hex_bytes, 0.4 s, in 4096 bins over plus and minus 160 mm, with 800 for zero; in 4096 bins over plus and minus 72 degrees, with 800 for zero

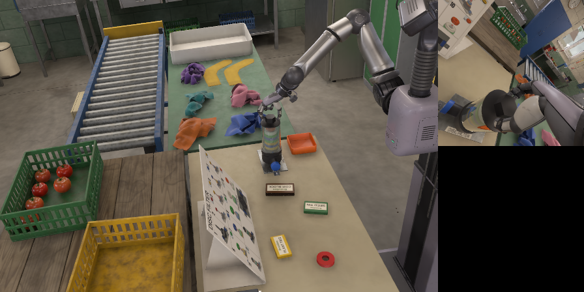R 118 880 1463, 1 100 0, -98 1 18, 46, tips 13 10 105, 20 69 105, 5 69 105, -8 34 55. Base. Camera 1093, -6 56 83, 99 10 0

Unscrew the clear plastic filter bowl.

7F58068027FA808D526D8800800800800800800800800800800800800800800800
